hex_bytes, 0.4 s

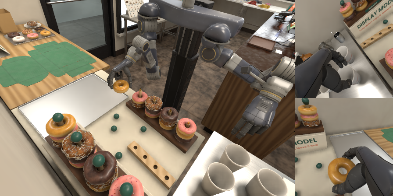R -89 513 624, 10 86 -49, -98 0 -20, 79, tips 16 -1 124, 24 93 125, 6 94 125, -10 42 57, -22 41 52. L 372 431 332, 0 100 0, 65 0 76, 39, tips 15 -20 125, 24 -74 125, 6 -74 125, -10 -40 66, -21 -39 59. Base. Camera 689, 6 68 73, 100 -9 0

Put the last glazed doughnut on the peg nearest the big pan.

7E93D379C8008008005A27FF8117FC7FE7DB7FD8007EA80180080080080080080080080080080080080096A800800800800800800800800800800800800800800800800800800
